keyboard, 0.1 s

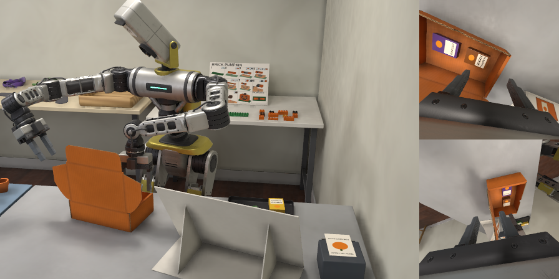R -569 607 1423, 51 84 -20, 35 1 94, 45. L -264 727 1417, -1 100 -9, 98 -1 -20, 83. Base. Camera 853, 0 36 93, 100 0 0

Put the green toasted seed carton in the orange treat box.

L> d30 r1 s2 k1 q8 z3
